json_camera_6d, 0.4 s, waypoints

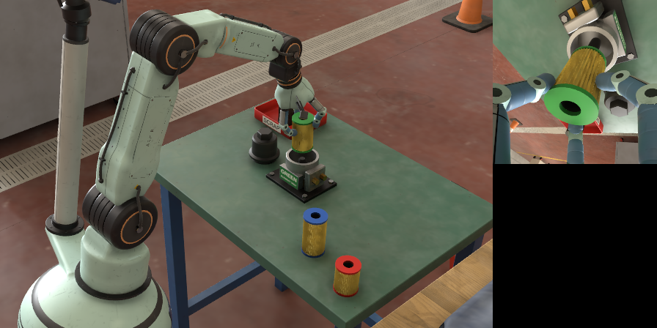R 141 -104 1782, 26 62 74, -93 -5 37, 50, tips 0 -32 146, 29 17 146, -30 18 146. Base. Camera 1131, 0 -82 -58
{"arm": {"position": [0.141, -0.104, 1.782], "rotation": [-0.267, 0.783, -0.562, -0.929, -0.054, 0.367], "gripper": 0.050, "thumb": [0.000, -0.032, 0.146], "index": [0.029, 0.017, 0.146], "middle": [-0.030, 0.018, 0.146]}, "base": [0.000, 0.000, 0.000]}

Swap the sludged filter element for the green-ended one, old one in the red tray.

{"arm": {"position": [0.144, -0.098, 1.786], "rotation": [-0.269, 0.785, -0.558, -0.925, -0.050, 0.376], "gripper": 0.036, "thumb": [0.000, -0.006, 0.135], "index": [-0.004, -0.002, 0.128], "middle": [0.003, -0.003, 0.128]}, "base": [0.000, 0.000, 0.000]}
